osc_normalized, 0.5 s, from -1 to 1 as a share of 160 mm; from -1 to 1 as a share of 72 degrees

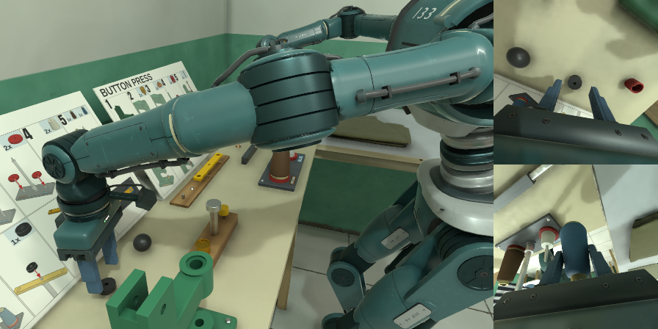R 389 -280 138, -44 12 -89, -25 -97 0, 46. L 563 423 46, -1 0 -100, -26 97 0, 51. Base. Camera 236 730 445, 25 -86 -45, -96 -29 3

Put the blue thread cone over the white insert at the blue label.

[-0.078, 0.398, 0.385, 0.000, 0.000, 0.000, 0.22, 0.000, 0.000, 0.000, 0.000, 0.000, 0.000, 0.07, 0.000, 0.000, 0.000]
